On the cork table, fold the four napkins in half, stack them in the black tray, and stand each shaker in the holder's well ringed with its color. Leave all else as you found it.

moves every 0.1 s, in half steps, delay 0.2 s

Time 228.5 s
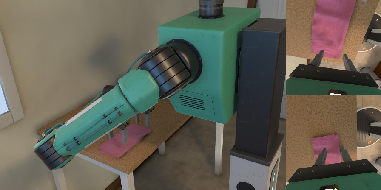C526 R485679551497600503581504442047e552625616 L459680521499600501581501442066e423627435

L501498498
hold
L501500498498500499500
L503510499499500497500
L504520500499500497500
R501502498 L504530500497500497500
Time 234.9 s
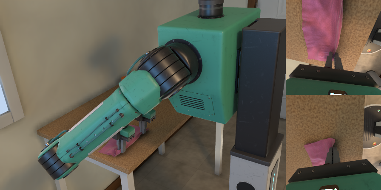C526 R484688552493600506581509442002e553628614 L461689518493600505581509442008e426630430

R493468506 L492468507
R491466505 L490466507
R490464507 L490464508
R490462508e487478509 L487462509
R487460509e486476511 L486460511
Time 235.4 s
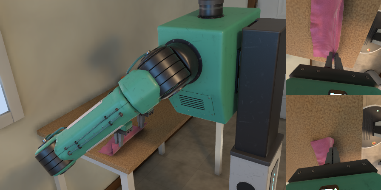C526 R481681553493600506581509442002e551625615 L459682519493600505581509442008e423627432

R484458510 L483458512
R481454513 L480454515
R477454516 L477454516
R474452519 L476452520
R474452519 L473454521
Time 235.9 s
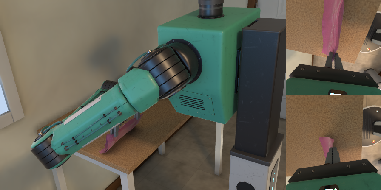C526 R476669557493600506581509442002e547619618 L453669523493600505581509442008e420622435

R473452521 L470452522
R470454524 L469452525
R464452526 L466452526
R460450530 L458450529
R457450531 L455450532
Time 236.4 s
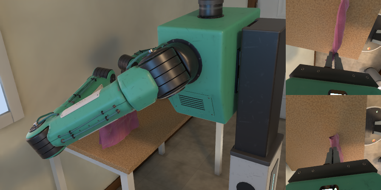C526 R469658562493600506581509442002e542612619 L445658529493600505581509442008e417616440

R452448533 L451450535
R450450537 L450452537
R450454537 L450454537e489464530
R450458539 L450456539
R450464537 L450462537
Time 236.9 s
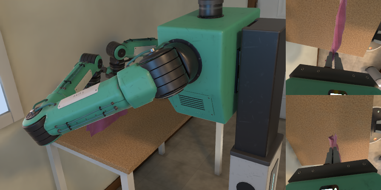C526 R455644573494600506581509442002e535604619 L431645540493600505581509442008e414607447

R450468537 L449470536
R449474536501500503500 L448476538
R448480538 L447478540
R444482543e466474487 L446480542
R444482543 L444482543
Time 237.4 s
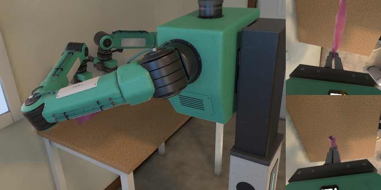C526 R442637582493600506581509442002e528598617 L418638549493600505581508442008e413600456

R445484539 L445486539
R453488536 L452488533
R464488527 L466490526
R479492517 L479490517
R492496507 L490494507
